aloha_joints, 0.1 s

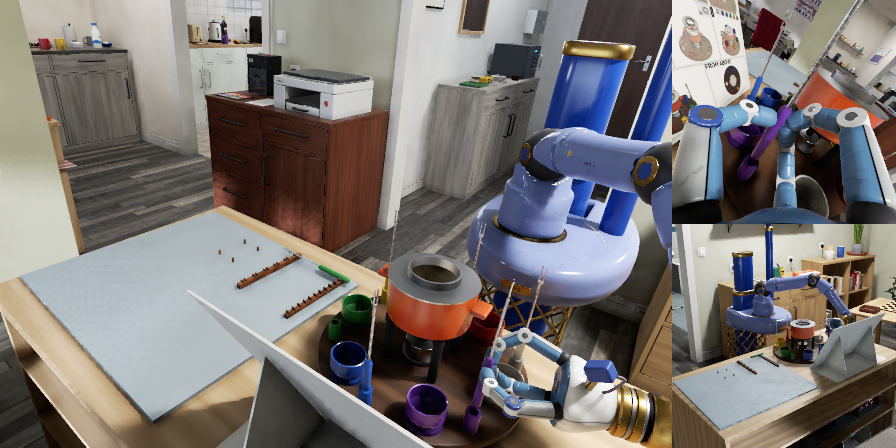R joints -40 72 -7 69 -65 100 -126, 569 82 130, 20 -98 -2, -98 -20 -2, 6, tips 0 -16 131, 8 6 130, -4 5 131. Torso joints 463. Base. Camera 1037 176 531, -72 -54 -44, -62 79 6
[-0.691, 1.253, -0.121, 1.212, -1.135, 1.747, -2.207, 0.04, 0.000, -0.016, 0.131, 0.008, 0.006, 0.130, -0.004, 0.005, 0.131, 0.463, 0.000, 0.000, 0.000]

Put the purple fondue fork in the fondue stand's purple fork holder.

[-0.692, 1.285, -0.122, 1.191, -1.134, 1.750, -2.197, 0.00, 0.000, -0.004, 0.123, -0.005, -0.002, 0.120, 0.010, -0.006, 0.118, 0.463, 0.000, 0.000, 0.000]
